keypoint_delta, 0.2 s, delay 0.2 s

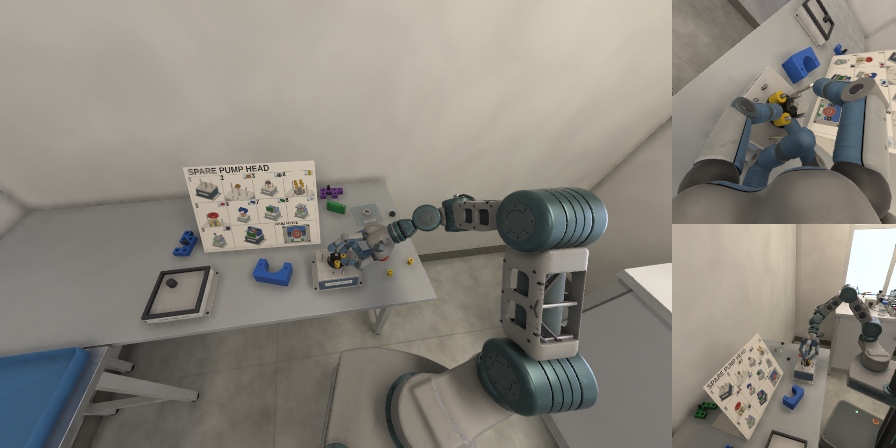R 26 583 382, -82 57 -8, -11 -2 99, 11, tips 0 -16 157, 62 0 158, 0 14 158, 24 0 98. Base. Head 12 49. Camera 1544, 0 75 66, 100 0 0

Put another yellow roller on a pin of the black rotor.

R500501500502501482498501518t500489500i500500500m500508500r500500500 B500500500
